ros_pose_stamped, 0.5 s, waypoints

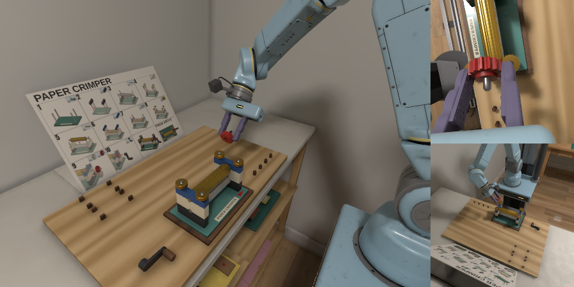R 494 39 992, 0 63 -78, 100 0 0, 32. Camera 207 479 1277, 50 -69 -52, -81 -59 2
pose: {position: {x: 0.4943, y: 0.0390, z: 0.9916}, orientation: {x: -0.666, y: -0.667, z: -0.237, w: 0.234}}
gripper: {position: 0.0317}

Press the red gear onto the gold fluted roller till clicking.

pose: {position: {x: 0.4854, y: -0.0068, z: 0.9266}, orientation: {x: -0.611, y: -0.614, z: -0.354, w: 0.353}}
gripper: {position: 0.0005}
